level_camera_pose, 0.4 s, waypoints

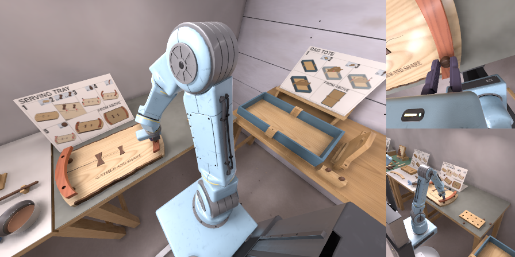R -186 518 402, -11 96 24, 91 0 41, 20. Base. Camera 616, 0 75 67, 100 0 0
R453629350489596524591500541020 B500500500

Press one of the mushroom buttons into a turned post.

R453632351489596524591500541000
